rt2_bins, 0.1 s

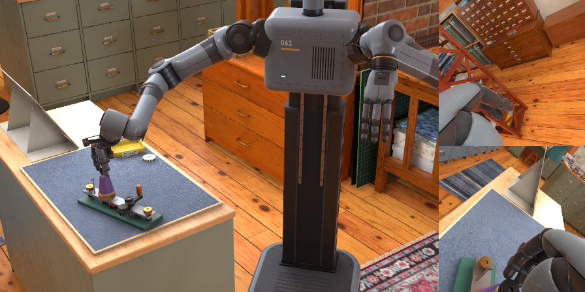R 443 -595 157, 1 0 -100, -70 -71 -1, 28, tips 17 24 124, 26 69 124, 6 69 124, -13 40 67. L 567 219 444, 0 1 -100, -100 1 0, 96, tips 17 13 122, 29 -106 123, 6 -107 125, -18 -107 121. Base. Camera 1977 252 1094, -85 -26 -45, -27 96 -3

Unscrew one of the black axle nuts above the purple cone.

0 128 128 128 128 128 128 182 128 128 128 128 128 128 128 128 128 128 128 128 128 128 128 128 128 128 0 128 128 128 128 128 128 128 128 128 128 128 128 128 128 128
